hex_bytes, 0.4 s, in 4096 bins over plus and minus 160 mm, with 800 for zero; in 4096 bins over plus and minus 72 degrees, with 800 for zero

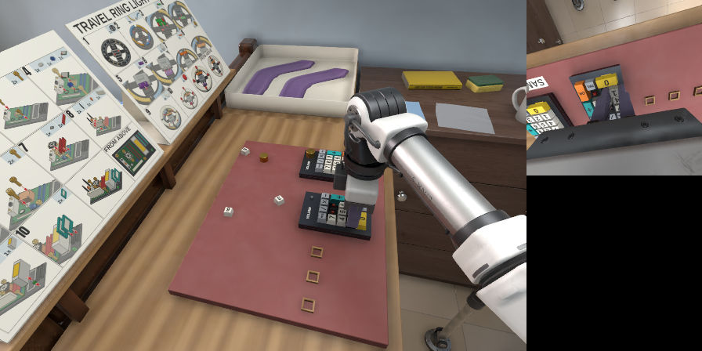R 147 456 381, 0 100 -1, -27 -1 -96, 15. Camera 1387, -4 67 74, 100 6 0

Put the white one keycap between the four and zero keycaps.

800800800800800800B9C
